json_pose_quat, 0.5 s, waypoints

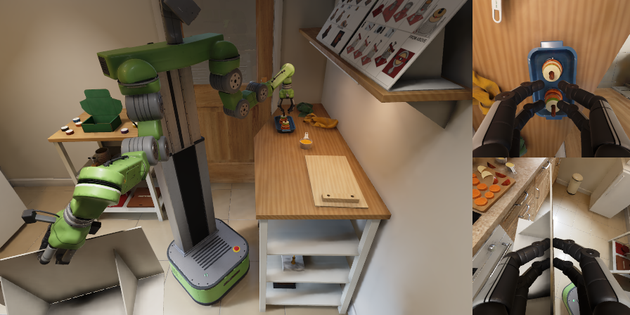R 362 -624 1172, -44 -53 -72, -87 45 20, 0, tips 18 -5 145, 18 8 146, -18 8 146, -18 -5 146. L 38 735 992, 2 2 -100, -77 -64 -3, 20, tips 19 18 147, 18 -19 147, -18 -18 147, -18 18 147. Base. Camera 947 -553 1662, -62 56 -55, 70 72 -5
{"right": {"position": [0.362, -0.624, 1.172], "rotation": [0.356, 0.512, -0.775, 0.106], "gripper": 0.000, "thumb": [0.018, -0.005, 0.145], "index": [0.018, 0.008, 0.146], "middle": [-0.018, 0.008, 0.146], "ring": [-0.018, -0.005, 0.146]}, "left": {"position": [0.038, 0.735, 0.992], "rotation": [0.013, -0.905, 0.424, -0.007], "gripper": 0.020, "thumb": [0.019, 0.018, 0.147], "index": [0.018, -0.019, 0.147], "middle": [-0.018, -0.018, 0.147], "ring": [-0.018, 0.018, 0.147]}, "base": [0.000, 0.000, 0.000]}

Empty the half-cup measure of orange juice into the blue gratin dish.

{"right": {"position": [0.362, -0.624, 1.197], "thumb": [0.019, 0.009, 0.138], "index": [0.018, -0.014, 0.134], "middle": [-0.018, -0.015, 0.133], "ring": [-0.018, 0.014, 0.136]}, "left": {"position": [0.038, 0.735, 1.012], "rotation": [0.010, -0.907, 0.421, -0.004], "gripper": 0.021, "thumb": [0.019, 0.017, 0.147], "middle": [-0.018, -0.017, 0.147]}, "base": [-0.001, 0.000, 0.000]}
